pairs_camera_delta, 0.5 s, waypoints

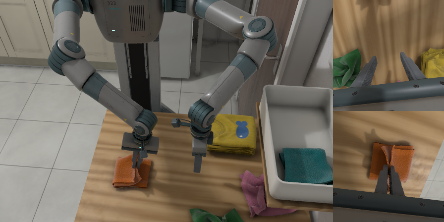R -117 208 1324, -17 66 74, -98 -15 -9, 6. L 114 185 1262, 1 68 73, 9 -73 68, 67. Base. Camera 1184, -1 -68 -74

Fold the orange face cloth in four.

R: position x=+30 y=+22 z=+22 rotation rx=-0.2 ry=-2.2 rz=+2.1 grip=+1 | L: position x=+1 y=+0 z=+0 | base forward=+0 left=+0 turn_left=+0.0
